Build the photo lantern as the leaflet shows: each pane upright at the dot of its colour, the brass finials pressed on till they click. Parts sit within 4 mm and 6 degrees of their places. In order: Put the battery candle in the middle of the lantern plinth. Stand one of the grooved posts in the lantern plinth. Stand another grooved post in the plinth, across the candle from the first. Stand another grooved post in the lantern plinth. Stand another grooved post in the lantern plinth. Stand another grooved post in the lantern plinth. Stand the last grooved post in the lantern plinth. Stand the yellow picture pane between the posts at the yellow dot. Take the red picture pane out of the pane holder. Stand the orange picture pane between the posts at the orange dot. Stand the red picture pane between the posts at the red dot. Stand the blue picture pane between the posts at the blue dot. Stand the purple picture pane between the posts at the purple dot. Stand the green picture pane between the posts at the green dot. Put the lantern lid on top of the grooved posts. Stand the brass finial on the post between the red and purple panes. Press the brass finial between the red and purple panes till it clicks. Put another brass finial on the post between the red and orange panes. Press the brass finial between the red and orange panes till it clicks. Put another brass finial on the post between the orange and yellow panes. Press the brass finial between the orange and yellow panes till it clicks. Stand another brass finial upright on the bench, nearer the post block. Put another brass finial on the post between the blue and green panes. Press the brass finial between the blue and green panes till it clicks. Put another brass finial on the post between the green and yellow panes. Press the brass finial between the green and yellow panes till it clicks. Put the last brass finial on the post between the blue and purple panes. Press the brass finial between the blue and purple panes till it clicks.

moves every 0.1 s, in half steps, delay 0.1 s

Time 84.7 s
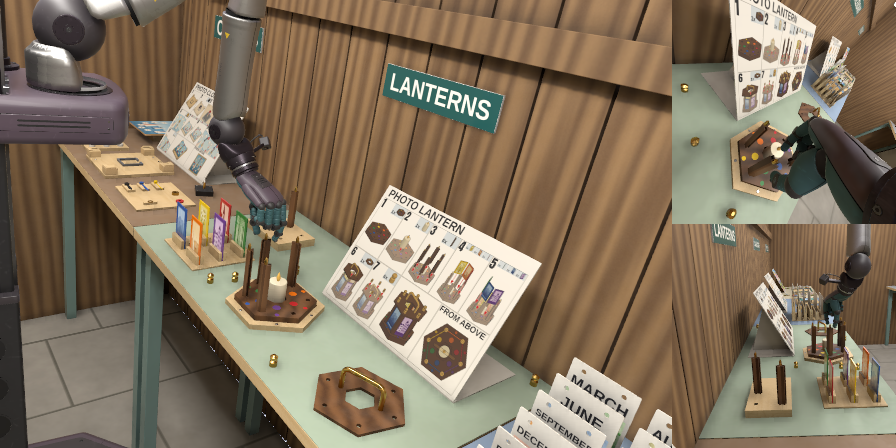C522 R481617534504600500585497447020t515522624i515571625m507544574r491541565l478538559e453480534

R486426606
R483446624498496502500
R482460632
R480470634
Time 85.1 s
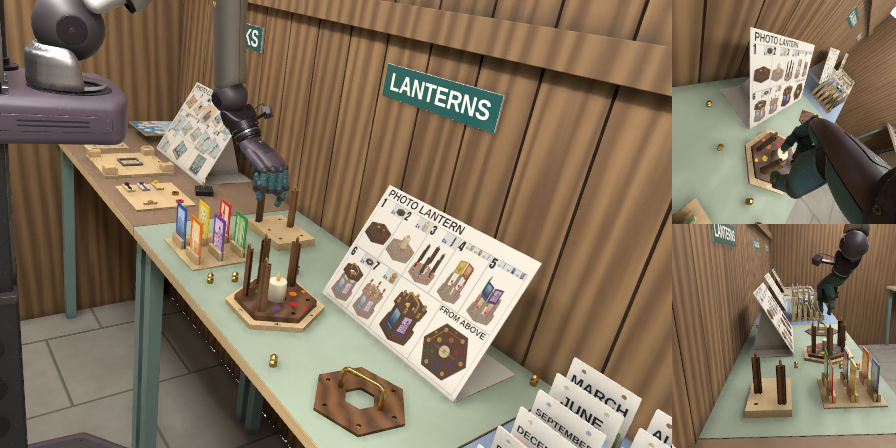C522 R479607551504600500586497449020t515522624i515571625m507544574r491541565l478538559e444472540

R480474634500498500500
R480476634500498500500
R480476634
R480476636500498500500
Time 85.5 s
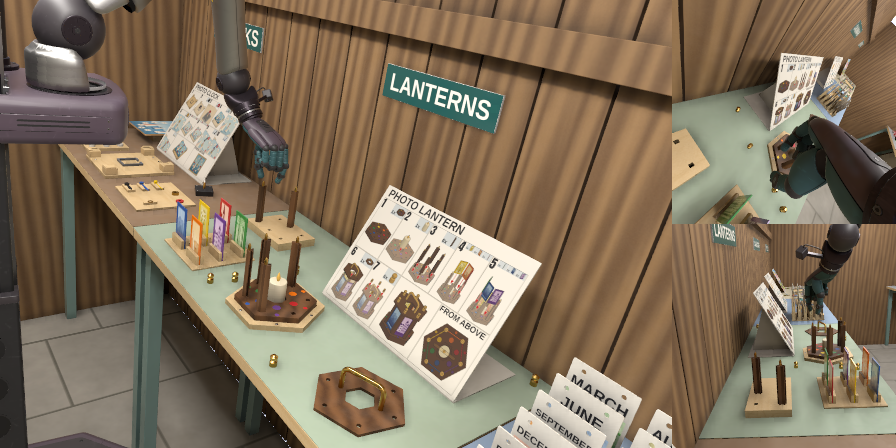C522 R476602575504600499586496450020t515522624i515571625m507544574r491541565l478538559e441474548

R480478636500496500500
R480482636
R480490634
R482508632500498500500
